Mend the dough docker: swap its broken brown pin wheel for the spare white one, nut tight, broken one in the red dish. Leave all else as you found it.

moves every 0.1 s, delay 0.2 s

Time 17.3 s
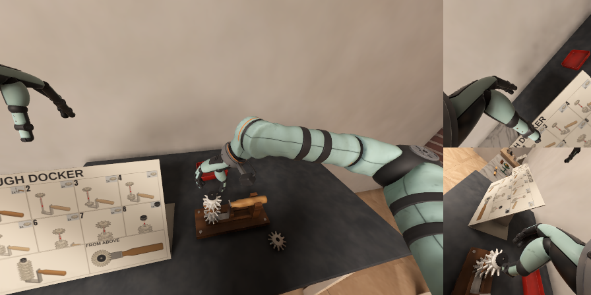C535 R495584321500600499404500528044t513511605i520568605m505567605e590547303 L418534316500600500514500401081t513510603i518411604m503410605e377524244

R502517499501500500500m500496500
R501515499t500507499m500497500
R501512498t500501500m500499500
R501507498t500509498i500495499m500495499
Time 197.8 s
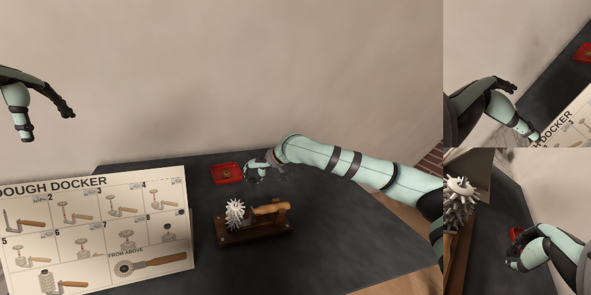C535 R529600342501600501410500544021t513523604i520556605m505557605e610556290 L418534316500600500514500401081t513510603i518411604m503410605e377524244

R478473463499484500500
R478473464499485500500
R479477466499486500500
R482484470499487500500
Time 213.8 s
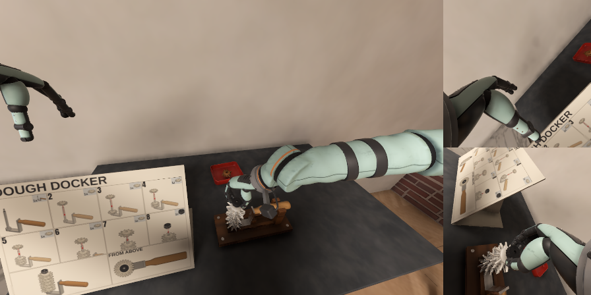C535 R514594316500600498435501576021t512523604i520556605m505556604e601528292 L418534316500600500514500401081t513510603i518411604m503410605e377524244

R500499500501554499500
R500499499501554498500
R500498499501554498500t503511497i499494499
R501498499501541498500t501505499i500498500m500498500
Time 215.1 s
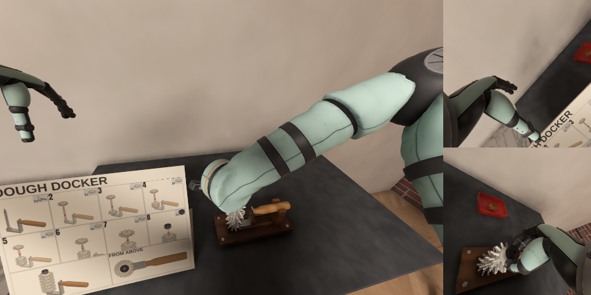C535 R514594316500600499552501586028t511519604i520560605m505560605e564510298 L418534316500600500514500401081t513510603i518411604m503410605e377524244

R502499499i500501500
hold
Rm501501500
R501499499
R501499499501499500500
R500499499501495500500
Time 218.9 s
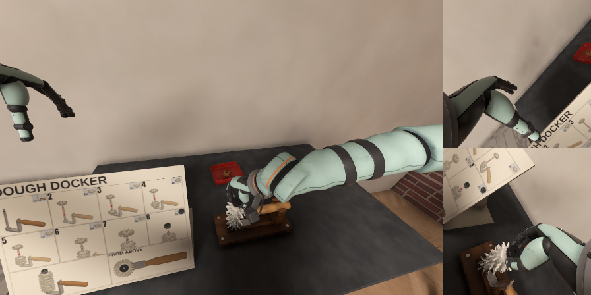C535 R514594316500600499460501592021t512523604i520557605m505557605e595526295 L418534316500600500514500401081t513510603i518411604m503410605e377524244

R500498499501554499500
R501498499501550498500t501509498i499495499m500496499
R501498499501535498500t500502500i500499500m500499500e458478497
R501498499501517499500t500499500i500501500m500501500e474484494
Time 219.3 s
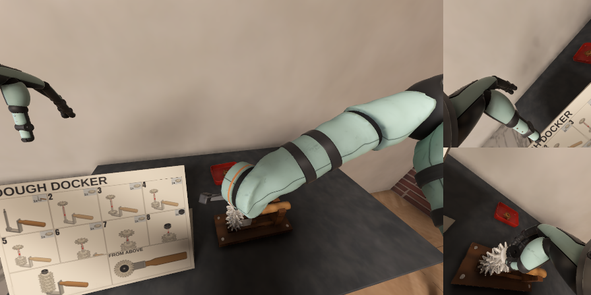C535 R514594316499600500537501593021t512523604i520557605m505557605e570513299 L418534316500600500514500401081t513510603i518411604m503410605e377524244

R502498499500502500500t500499500i500502500m500501500
R502498499500489500500t501498500i500502500m500502500
R501499499500469500500t501498500i500503500m500502500
R501499499500453500500i500502500
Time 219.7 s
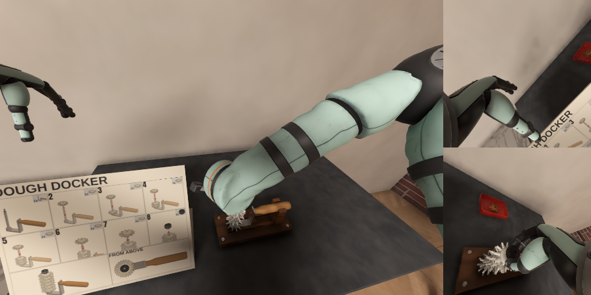C535 R514594316499600500543500590025t512521604i520559606m505559605e567510297 L418534316500600500514500401081t513510603i518411604m503410605e377524244

R502499500500448500500e560531497
R502499499501446501500t500499500
R501499499501446501500t500498500
R501499499500447500500
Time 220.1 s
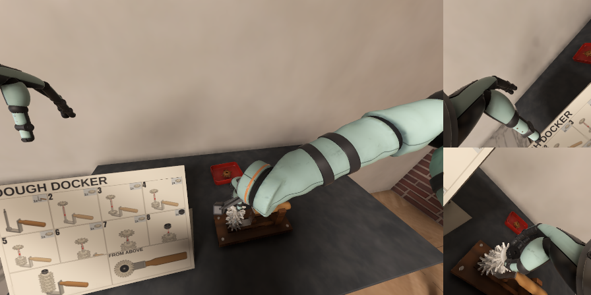C535 R513594316500600500469500595029t512519604i520561606m505560605e590522296 L418534316500600500514500401081t513510603i518411604m503410605e377524244

R501498499500450501500m500501500
R501498500500453502500
R500498501500454501500e509514499
R500498501500454501500
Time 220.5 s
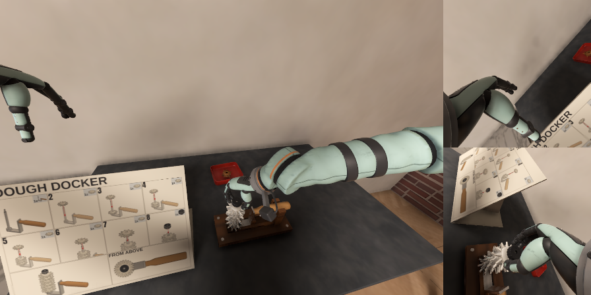C535 R514594316501600500411501546030t512518604i520561606m505561605e603528290 L418534317500600500514500401081t513510603i518411604m503410605e377524244

R500498500499452501500
R499498499499449501500
R499498499499447501500
R499498499499446501500
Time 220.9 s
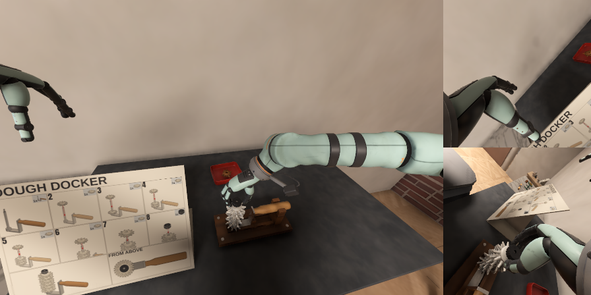C535 R514594316501600501403501474031t512518604i520561606m505561605e601538295 L418534316500600500514500401081t513510603i518411604m503410605e376524244

R499499498500454500500t500505500i500494500m500495500
R500499498500471500500
R500498498500488500500i500494500
R501498498500501500500t500501500i500499500m501500500e497496501
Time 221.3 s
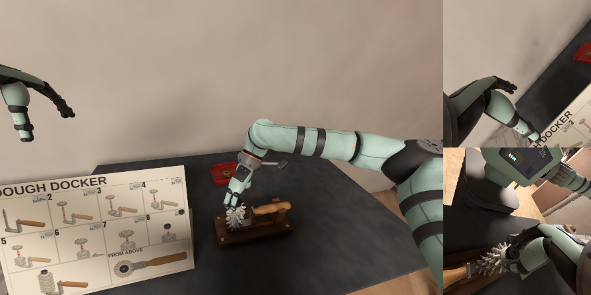C535 R514594316499600501439500421025t513520604i520557606m505558605e590544302 L418534316500600500514500401081t513510603i518411604m503410605e377524244

R501499499500517499500t500506499i499497499m500499499
R500499499500537499500t501511497i499495498m500496498
R501499499500550500500t502514496i499494498m499495498
R502498499500553501500
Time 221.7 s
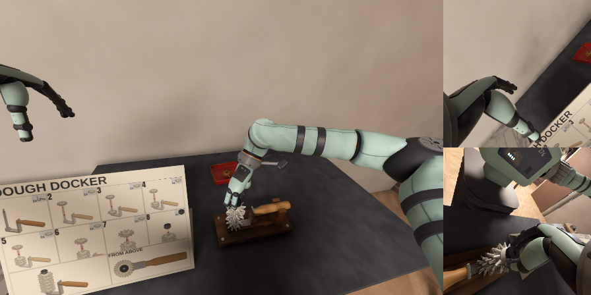C535 R514594316501600501420501440022t512521604i520555605m505557604e595541299 L418534316500600500514500401081t513510603i518411604m503410605e377524244

R501498499500552501500i499493498m500494499e519477481
R500499499500550501500i499492498
R500498498500547501500
R501498498500545500500
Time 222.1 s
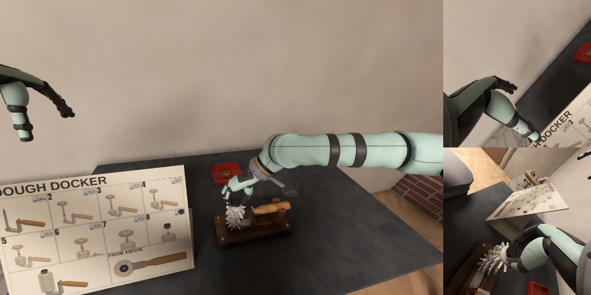C535 R514594316501600500401501515021t512523604i521556605m505556605e604532291 L418534316500600500514500401081t513510603i518411604m503410605e377524244

R501499498500545500500
R500499499501548500500
R500499500501552500500
R500498500501554500500
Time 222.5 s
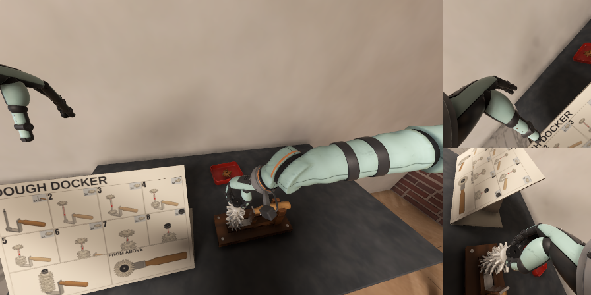C535 R514594316500600499435501576021t512523604i521555605m505556605e600526292 L418534316500600500514500401081t513510603i518411604m503410605e377524244

R500498499501554499500
R500499499501554499500e436470510
R500498500501554499500t503511497i498493498m500495498
R500498499501541498500t501505499i499497499m500498499
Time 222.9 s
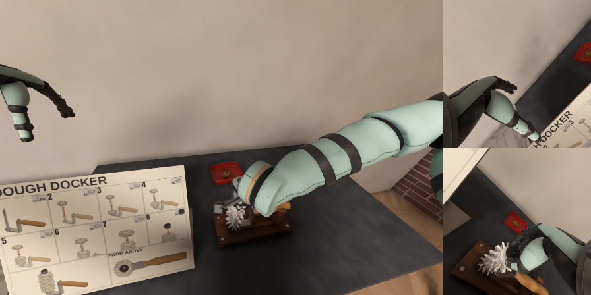C535 R514594316499600499512501599020t512523604i521555605m505556605e578515298 L418534316500600500514500401081t513510603i518411604m503410605e377524244

R501498499501524499500t500499500i500501500m500501500
R502498499501511499500m500501500
R502498499500503499500t500498500i500502500m500502500
Rt500498500i500502500m500502500
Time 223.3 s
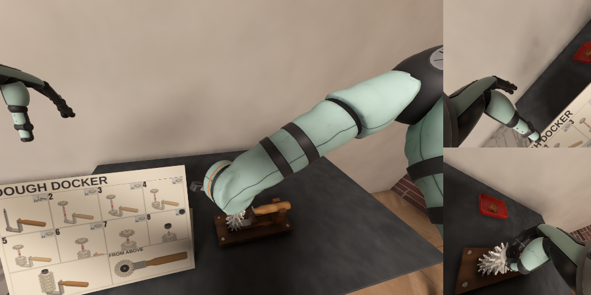C535 R514594316500600501552500585024t511521604i521557605m506557605e564509297 L418534316500600500514500401081t513510603i518411604m503410605e377524244

Rt500498500i500503500m500503500
Ri500502500
R500499499500497500500t501499500i500502500
R500499499500491500500m500501500
R500499499500476500500i499501500
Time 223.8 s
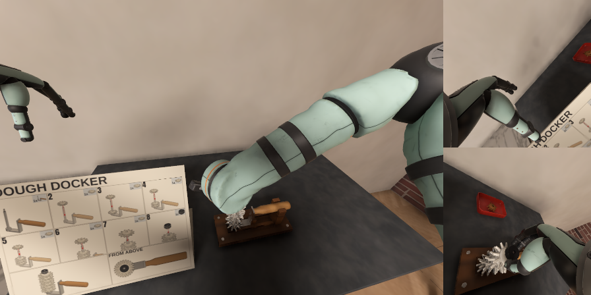C535 R514594316500600500552500586029t511519604i521560605m506560605e564509297 L418534316500600500514500401081t513510603i518411604m503410605e377524244

R501499499500458501500
R502499499500449501500
R503499499500447501500e562531492
R502498499500446501500t500499500
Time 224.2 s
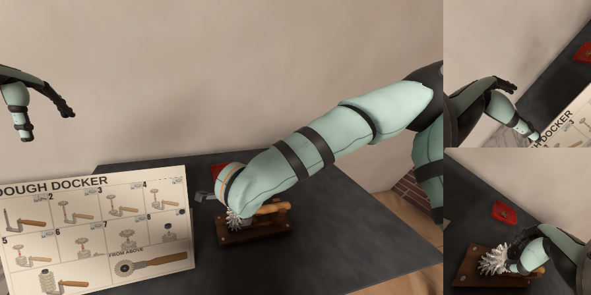C535 R513594316500600500507500600030t512518604i520561605m506561605e582518298 L418534316500600500514500401081t513510603i518411604m503410605e377524244

R501498499500446501500
R501499499500448501500
R501499500500452501500
R500498501500454501500
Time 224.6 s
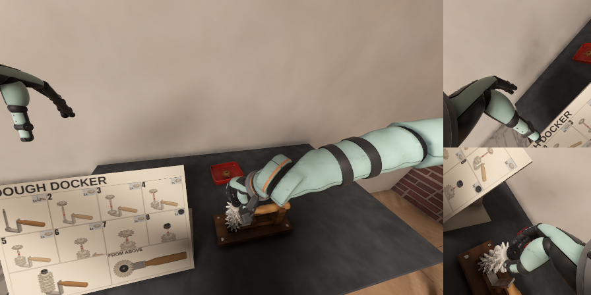C535 R514594316501600499432501573030t512518604i520561605m506561605e601527291 L418534316500600500514500401081t513510603i518411604m503410605e376524244

R500498501500453501500e504521505
R500498501500451501500
R500498500499449502500
R499498498498447501500
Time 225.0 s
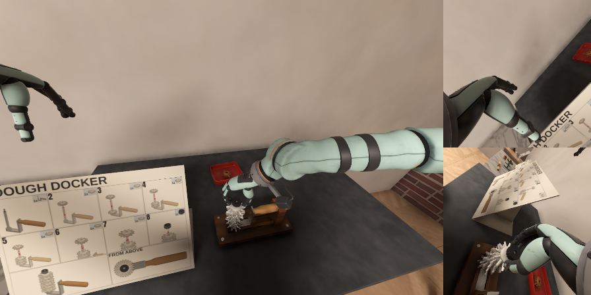C535 R514594316502600501400502509030t512518604i520561605m506561605e603535293 L418534317500600500514500401081t513510603i518411604m503410605e377524244

R499499498499446501500
R499499499499450501500t500502500i500497500m500497500
R499498499500466500500t500504500i500495500m500496500e472503515
R500498498500484500500m500496500
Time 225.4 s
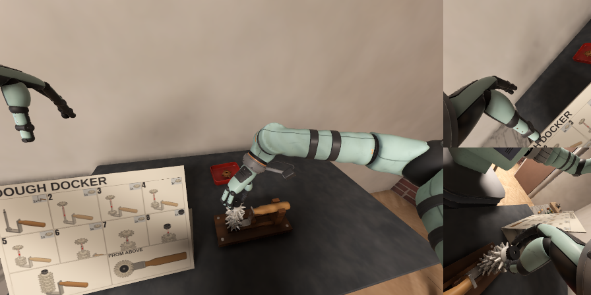C535 R514594316500600500424500435030t512518604i520561605m506561605e592544301 L418534316500600500514500401081t513510603i518411604m503410605e377524244

R501498498500498500500i500496500m500496500
R501498499500511499500t501500500i500499500m499500500
R501499499500531499500t501505499i500497499m500498499
R501499499500547500500t502511498i499495499m500496499
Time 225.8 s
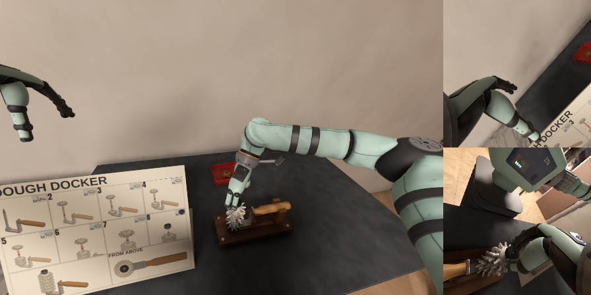C535 R514594316500600500438500422024t512520604i520557606m506556605e591543302 L418534316500600500514500401081t513510603i518411604m503410605e377524244

R502499498500553501500t502513497i499495498m500495498
R502499499500553500500t502513497i499494498m500494498e522478480
R501499499500550500500i499493498
R500499498501548501500m500493498
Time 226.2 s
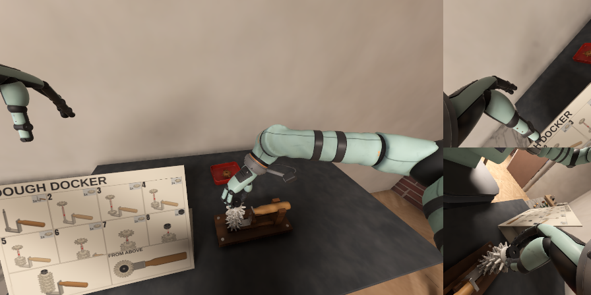C535 R514594316501600500402501481021t512522604i520556605m505556605e602536294 L418534316500600500514500401081t513510603i518411604m503410605e376524244

R500499498500547501500
R500498498500547500500
R500499499501549500500
R500499499501552500500
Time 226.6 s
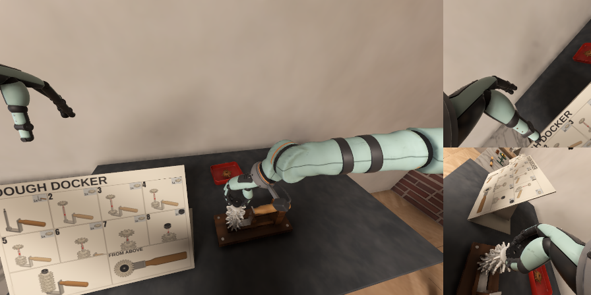C535 R514594316501600499414501552021t512522604i520555605m506556605e602527291 L418534316500600500514500401081t513510603i518411604m503410605e377524244

R500498499501553500500
R500499499501554500500
R500499499501554499500e438470511
R500498499501554498500
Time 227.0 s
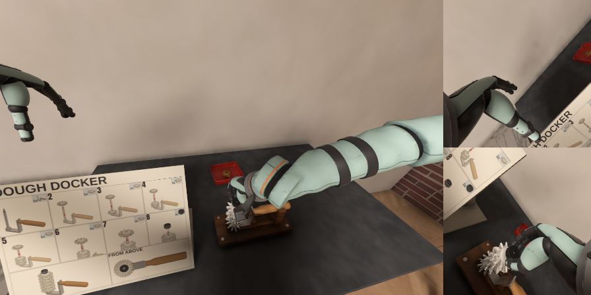C535 R514594316499600499477501597021t512522604i520555605m506556605e586520297 L418534316500600500514500401081t513510603i518411604m503410605e377524244

R500498499501545499500t501506499i499497499m500497499
R500498499501527499500t499500500i500499500m500499500
Rt500499500i500501500m500501500
R502499499500498499500t501498500i500502500m500501500
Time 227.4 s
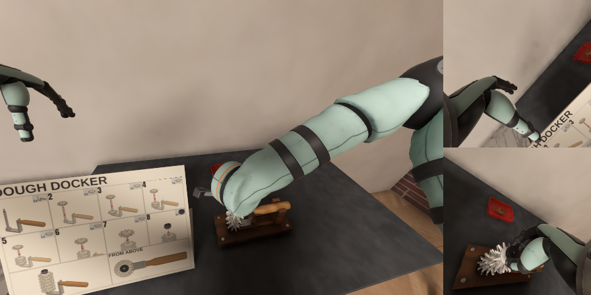C535 R514594316499600500546501589021t511522604i520556605m506556605e565509297 L418534316500600500514500401081t513510603i518411604m503410605e377524244

R501499499500481500500t501498500i500503500m500502500
R501499499500461500500t501498500m500502500
R501499499500450501500i500502500m500502500
R502499499500447501500i500501500
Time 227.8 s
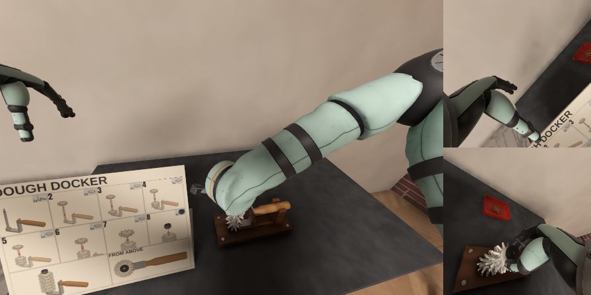C535 R514594316500600500530500595026t512519604i520558605m506559605e574514298 L418534316500600500514500401081t513510603i518411604m503410605e377524244

R502499499500446501500
R501498499500446501500m500501500
R501498499500448501500i500501500
R501499500500452501500
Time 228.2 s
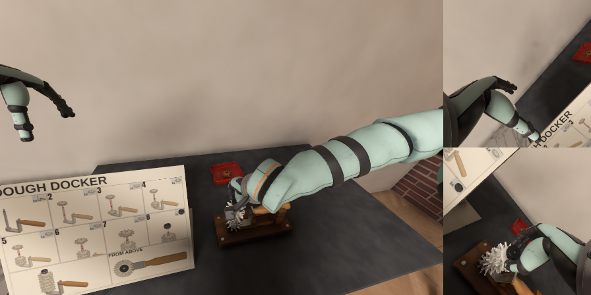C535 R513594316501600499451501587029t512518604i520560605m506560605e597526293 L418534316500600500514500401081t513510603i518411604m503410605e376524244

R500499500500454501500
R500498501500454501500e504518503
R500498501499452501500
R500498499499449502500t501499500
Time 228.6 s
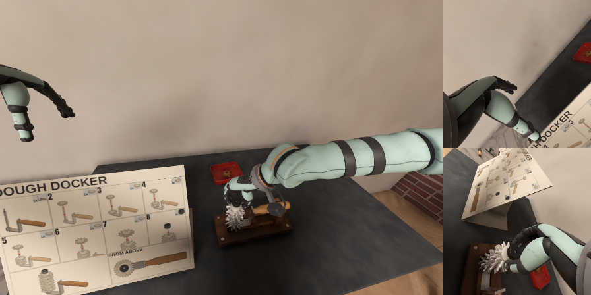C535 R514594316502600501405502531030t512518604i520560605m506561605e604532291 L418534316500600500514500401081t513510603i518411604m503410605e377524244

R499498499499447502500
R499498499499446501500
R499498498499448500500t500502500i500498500m500498500
R498498498499462500500t500504500i500496500m500495500e469505517
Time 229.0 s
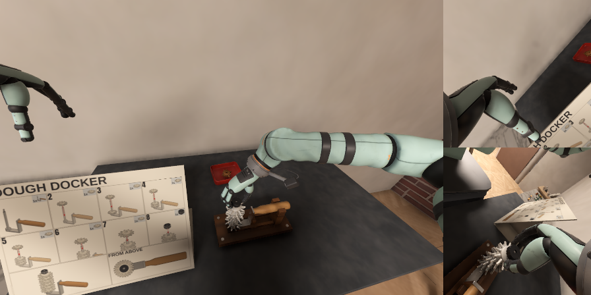C535 R514594316500600501411501455030t513518604i520560605m506561605e597542299 L418534316500600500514500401081t513510603i518411604m503410605e376524244

R499498498499480500500i500496500
R500498498500496499500t500504500i500496500m500495500
R501499498500509499500t500501500i499500500m500499500
R502499499500527500500t500506499i499498500m500498499
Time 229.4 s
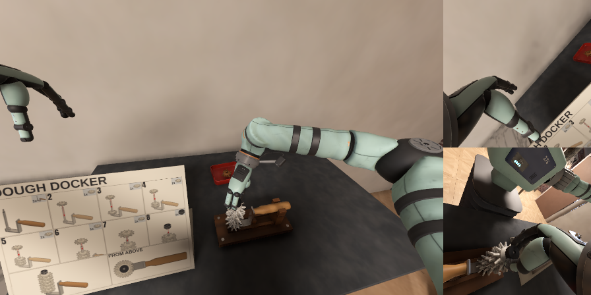C535 R514594316500600500441500419024t513520604i520557605m506557605e589543303 L418534316500600500514500401081t513510603i518411604m503410605e377524244

R501499499500544500500t501511498i499496499m500496498
R501499499500552500500t502513497i499494499m499494498
R501499499500554500500m499494498e523479480
R501499499501552500500t503513497i499493499m499492498
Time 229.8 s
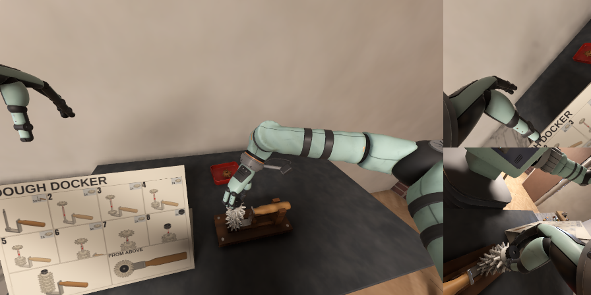C535 R514594316501600500410501457022t511521604i520556605m506556605e600540296 L418534316500600500514500401081t513510603i518411604m503410605e377524244

R501499498501548501500i500493498
R501499498500546501500
R501499498500547501500
R500499498500549500500
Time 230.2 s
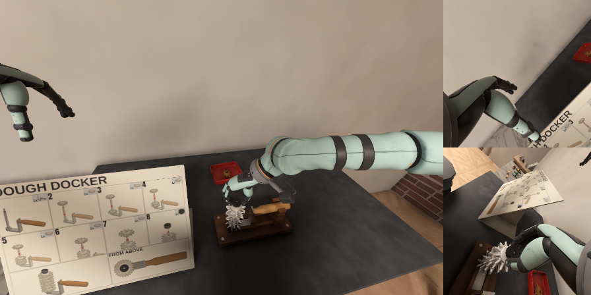C535 R514594316501600500405501532021t512522604i520556605m505556605e604529290 L418534316500600500514500401081t513510603i518411604m503410605e377524244

R500499499500551500500
R500499500501553500500
R499499500501555500500
R499499499501554499500e439470513
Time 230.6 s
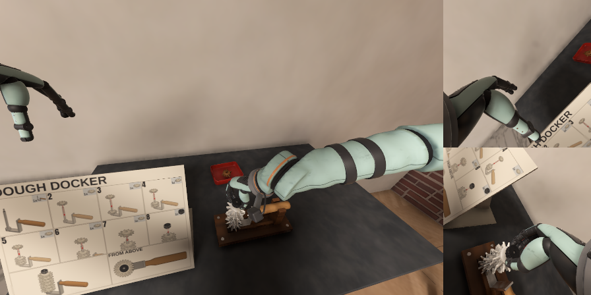C535 R514594316500600498454501589021t512522604i521556605m505555605e593524295 L418534316500600500514500401081t513510603i518411604m503410605e377524244

R500498499501554498500
R500498499501548498500t502508498i499496499m500496498
R500498499501531499500t500501500i500499500m500499500
R501498499501515499500t500499500i500501500m500501500
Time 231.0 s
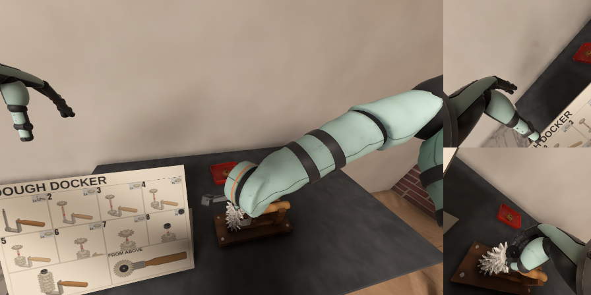C535 R514594316499600499533501595021t512522604i521555605m505555605e568511298 L418534316500600500514500401081t513510603i518411604m503410605e377524244

R502498499501506499500t501498500i500502500m500501500
Rt501498500i500502500m500502500
R501499499500500500500t501498500i500503500m500503500
Rt500497500i500503500
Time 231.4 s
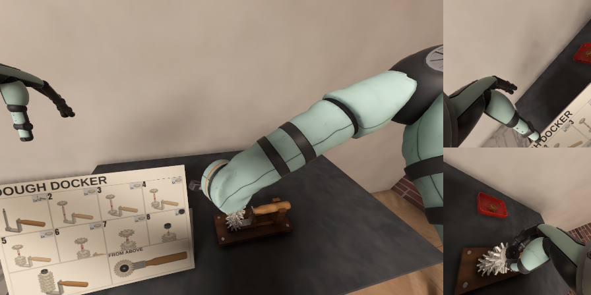C535 R514594316500600500552500585025t511520604i521557605m505557606e563509297 L418534316500600500514500401081t513510603i518411604m503410605e377524244

Rt500498500m500503500
R501498499500498500500
R501499498500494500500t501500500i499501500
R501499498500483501500
R501499499499465501500m501500499
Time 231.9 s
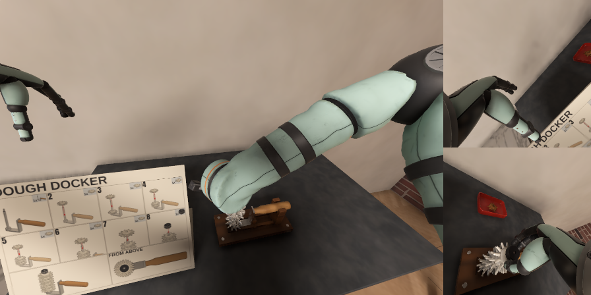C535 R514594316500600500550500587031t512517604i521560605m505561606e565510297 L418534316500600500514500401081t513510603i518411604m503410605e377524244

R501499499499452501500
R502499499500447501500e560529494
R502499499501446501500
R501498499501446501500
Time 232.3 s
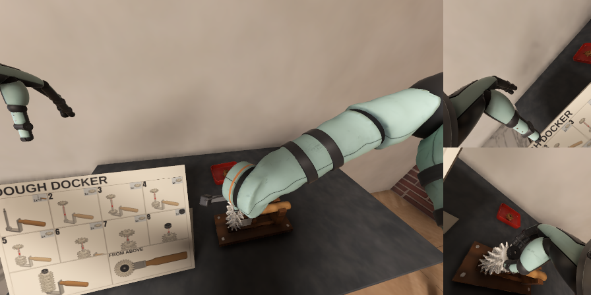C535 R513594316500600498495502600031t513518604i520561605m506561605e586520297 L418534316500600500514500401081t513510603i518411604m503410605e377524244

R501499499500447501500
R501499500499451501500
R500498500500454502500
R500497501500454502500e508519501
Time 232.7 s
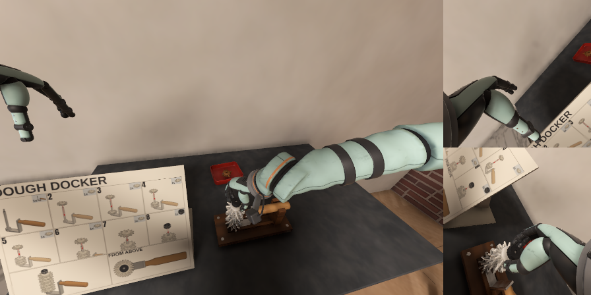C535 R514594315502600499424502565031t513518604i520561605m506561605e602528291 L418534316500600500514500401081t513510603i518411604m503410605e376524244

R500498501500452501500
R499499499499450502500
R499498499499448502500
R499498499499446501500
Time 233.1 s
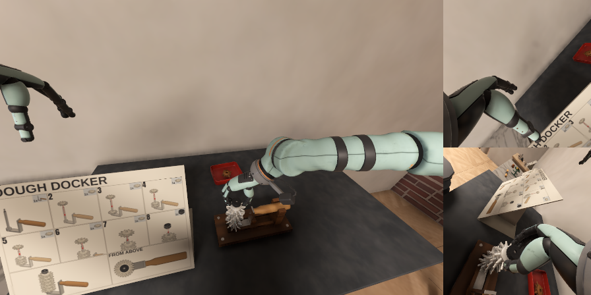C535 R514594316502600501400502498031t513518604i520561605m506561605e602537294 L418534316500600500514500401081t513510603i518411604m503410605e377524244

R499498498499446500500t500501500i500499500
R499498498499459500500t500505500i500495500m500496500
R499498499499477500500e480501510
R500498499500493500500i500495500m500496500
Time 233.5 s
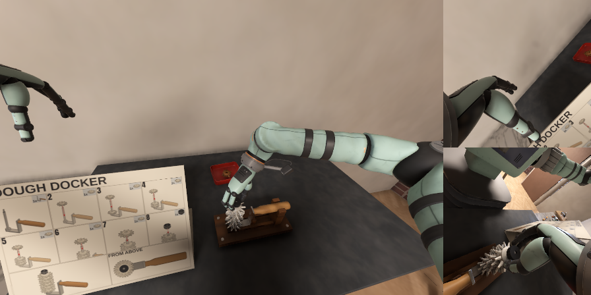C535 R514594316500600500431500427030t513518604i520561605m506561605e591544302 L418534316500600500514500401081t513510603i518411604m503410605e377524244

R501498498500505500500t500499500i500499500
R501498498500523500500t500505499i500498500
R500499499500542500500t501511498i499496499m499497499
R501499499500551500500t502515496i499494498m499495498
